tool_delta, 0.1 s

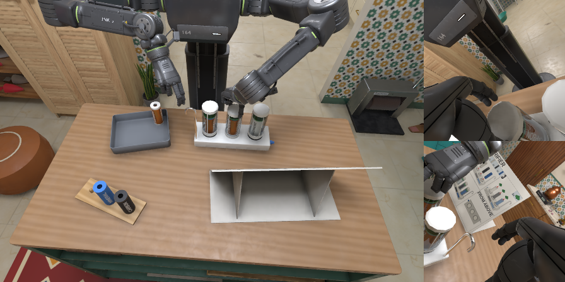R -109 527 574, 0 100 0, 52 0 -86, 74, tips 13 -4 105, 20 82 106, 5 83 105, -8 33 56, -18 32 50. L 89 598 584, 1 100 1, 39 0 -92, 63, tips 13 -2 104, 20 -77 105, 5 -78 105, -8 -34 55, -18 -33 49. Base. Camera 775, 1 80 59, 100 -2 0

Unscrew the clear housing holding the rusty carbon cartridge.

R500500500t500500500i500500500m500500501r500500500l500500500 L500500514500500500492t500498500i500502500m500502500r500500501l500500500 B500500500
